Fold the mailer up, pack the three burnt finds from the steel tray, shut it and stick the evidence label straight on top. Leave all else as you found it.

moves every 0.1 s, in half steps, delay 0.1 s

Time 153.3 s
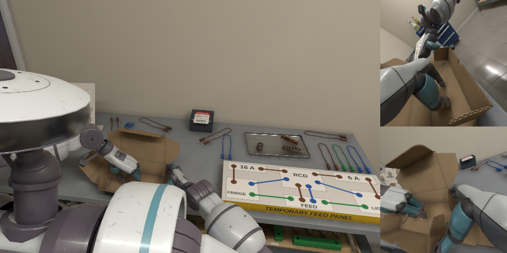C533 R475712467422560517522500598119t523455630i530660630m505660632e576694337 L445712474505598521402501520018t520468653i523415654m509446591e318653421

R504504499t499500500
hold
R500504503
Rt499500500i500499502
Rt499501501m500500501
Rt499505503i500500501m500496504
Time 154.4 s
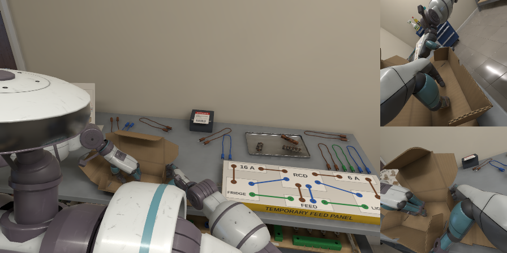C533 R476712466421560514518500598119t521468641i530660630m505654640e580690338 L445712474505598521402501520018t520469653i523416654m509446591e318653421

hold
R499504501500498500500
R500504503i500499501
Rt500502501
hold
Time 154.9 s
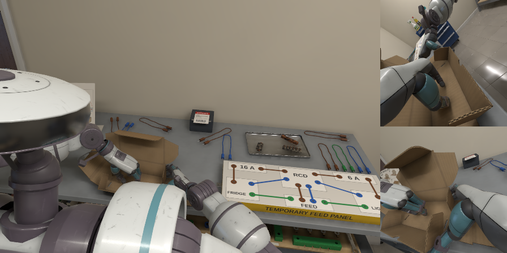C533 R476712465421560514517500599119t521475645i530661629m505657636e580690338 L445712474505598521402501520018t520469653i523415654m509446591e318653421

hold
R499502507t500499500
R499502510497502500500t501498499i500494504m501496502
R499500513t501506502i500489507m501493503
R499500513500502500500t502516506i499486508m500491503
R497500511500502500500t502517506i499490505
R496502513500504500500t502514506
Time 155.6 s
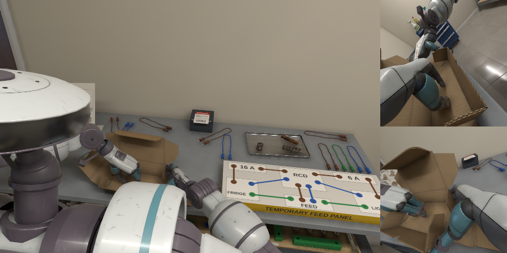C533 R476711467422560514518500598119t520477646i530652635m505651638e579691339 L445712474505598521402501520018t520469653i523416654m509446591e318653421

R494502514t502510504m500496501
R494502514500504500500t502509503m500497501
R494502514500504500500t503509502i501497502m501497502
R494502514500504500500t503510502i501496503m501496503
Rt504511503i501495505m500495504
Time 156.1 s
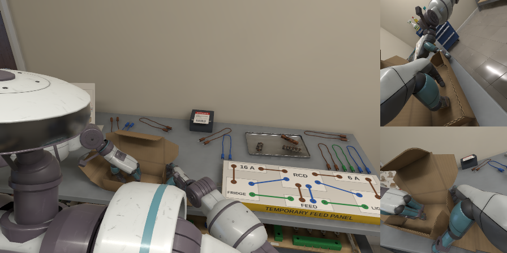C533 R475711469422560516521501598119t520487649i529647637m505646640e577692340 L445712474505598521402501520018t520469653i523416654m509446591e318653421

Rt504511502i500495504m500495503
Rt504511502i500494504m499495503
Rt503511502i500494503m500495503
Rt503512502m500494503
Rt503513503i500496503m500494503
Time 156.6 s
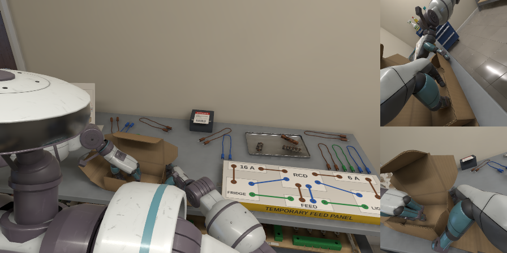C533 R475711469422560517522500598119t521491650i529642642m505642644e576693340 L445712474505598521402501520018t520469653i523416654m509446591e318653421

Rt503515503i500495503m500493503
Rt503516503
Rt503517503i501495503m500493503
Rt503517503m500492503
R496504507497500500500t503518503
R497504508m500491503
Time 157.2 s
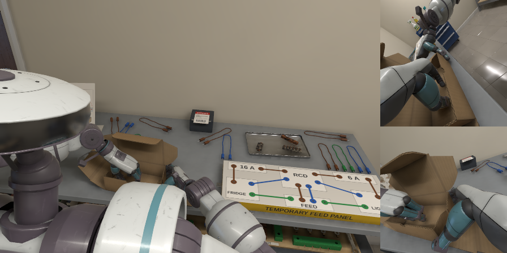C533 R475711469422560518522500597119t521491651i529642643m505641646e576694339 L445712474505598521402501520018t520469653i523416654m509446591e318653421

Rt503519503i500495503
R499506507t503520503
R499506507499500501500t503521503m499491503
hold
R497506508497500500500t503522503
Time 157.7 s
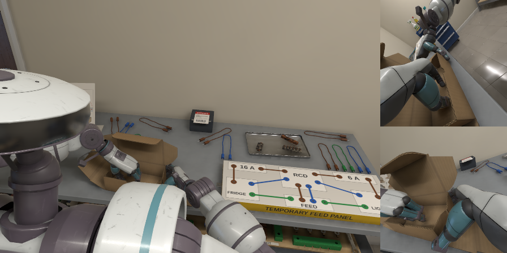C533 R476711469422560519523499597119t521491651i529642644m505640647e576694339 L445712474505598521402501520018t520469653i523415654m509446591e318653421

hold
hold
Rt501514503i500497502m500494502
R497506511t500502500i500499500m500499500
R496506513497502500500t500500499i500500499m500501500
R496506513t500500499i500501499m500501499
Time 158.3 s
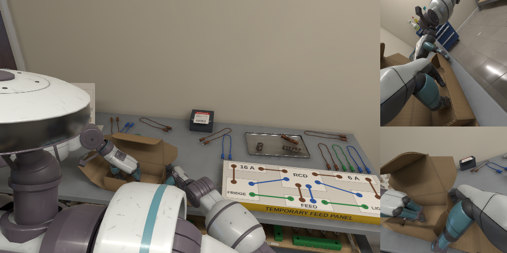C533 R476711470423560518523500597119t521488650i529642644m505640647e576694339 L445712474505598521402501520018t520469653i523416654m509446591e318653421

R497504511
R497504511t501503501
R499504510
Rt502507502
Rt502508503m499501500
Rt503509503
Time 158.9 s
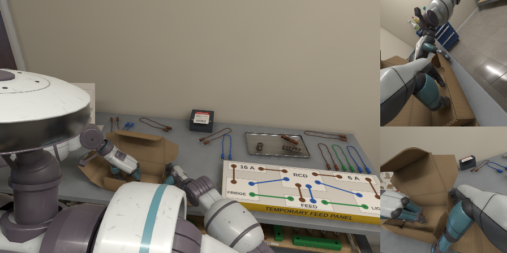C533 R475711471423561518523500597119t520483648i529644643m506641646e575694340 L445712474505598521402501520018t520468653i523415654m509446591e318653421

Rt502495499i501505498m500502501
R499502507t501493498m500498503
Rt501493497m500494505
Rm500493504
R499502504m500494503
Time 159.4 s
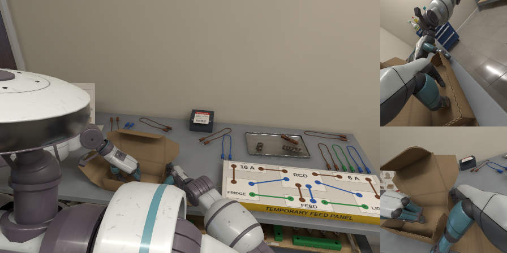C533 R475711471423561519523500597119t520476646i529649641m506639650e575695340 L445712474505598521402501520018t520468653i523415654m509446591e318653421

Rt501500500m499494503
Rt501509504i500494503m499497501
Rt501521506i500488505m499493500
Rt502530507i500483506m500490500
Rt501525506m500489501
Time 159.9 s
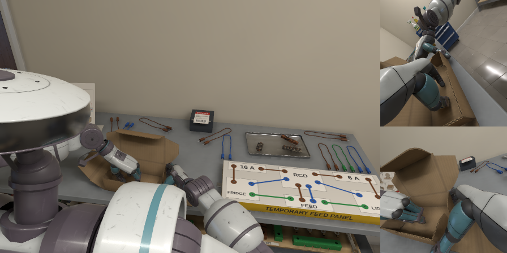C533 R475710471423560519524500597119t520480647i529644643m506636652e575695340 L445712474505598521402501520018t520469653i523415654m509446591e318653421

Rt501519504i500494502m500487501
Rm500487502
Rt501519504i500496502m500486502
Rt500520504m500486503
Rt500521504i500495503m500485503
L497532500
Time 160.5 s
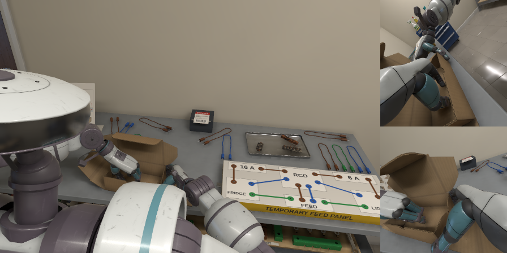C533 R475710471422560518523500597119t521486649i529637646m506635652e575694340 L445712474505598521402501520018t520469653i523415654m509446591e318653421

R499506507 L494514500t502503500i500497500m500500501
L492494500t501504500i499496500
L493466499t501505500i499496500m500500501e493476504
L496438499
L494420497
R500506500t498521503m500484502 L490416496499500501500i500499500
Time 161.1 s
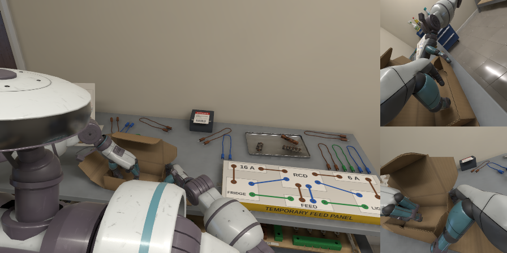C533 R475710472423560519523500597119t522486650i530637646m507635652e575694341 L444704473505598521402501521024t521473653i522411654m509446592e317649421

R497504506 L475420503497498500500
R494504511 L453434513496494501500e470460490
R490506521499496501500 L425454527493488501500e458464477
R484506530499494501500m500483503 L404472537490484501500e452472466
R483506534497492500500 L394486541487484501500e453478462
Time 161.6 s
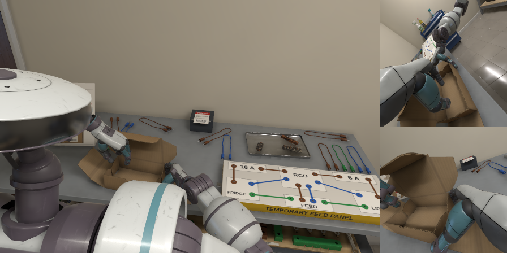C533 R474710474422560518522500597119t522486650i530638646m507636652e574695343 L434685476503598519401500516025t521473653i522410655m509446592e310639419

R482504535499492499500 L400490541490486501500e459480465
R484506535499492499500 L411496535492490503500e470486473
R483506534499494501500t497519503i500494502m500481503 L425500530492498503500e479490482
R483506534499494501500 L435500526494502503500
R484506533499494499500 L439502524494502503500
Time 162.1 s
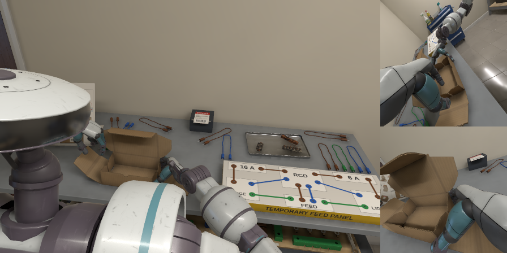C533 R469710483421560512515500599119t522486650i530638646m507636652e571693356 L407682485500600509400500506025t521473653i522410655m509446592e299635410

R490504521499496499500 L438502523494500503500
L438502523493500504500
R499506501 L439502521493502504500
L441500523494502503500e496490496
L439504521494502503500e496490496
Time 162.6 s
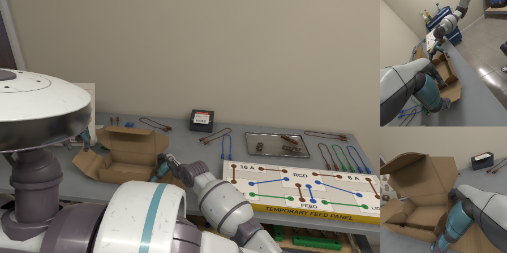C533 R467710487421561510512500599119t522486650i530638646m507636652e570692360 L392682490498600504400498508025t521473653i522410655m509446592e297634408

L439508521494502503500e496494496
L441524517496500507500e496500496
L446532514497500508500e496500496
Rt496519503i499495502m499480503 L466524509499500507500
hold
